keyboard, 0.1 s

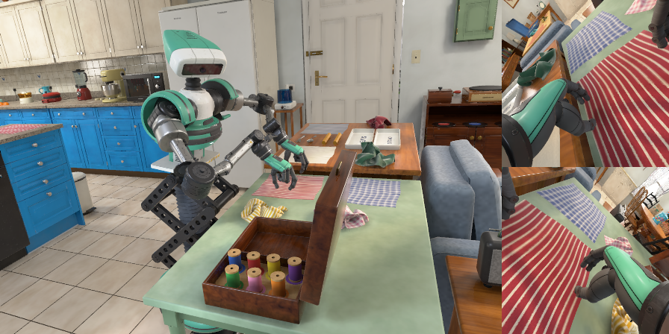R 87 524 1292, 0 100 -1, 93 -1 -36, 40, tips 15 19 124, 24 74 126, 6 74 125, -10 41 66, -21 39 59. L 156 527 1480, 0 100 0, -94 0 35, 40, tips 15 -19 124, 24 -74 125, 6 -75 125, -10 -40 67, -21 -39 60. Base. Camera 564, -3 32 95, 100 9 0

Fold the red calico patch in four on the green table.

R> a1 f3 s1 L> a1 f3 x1
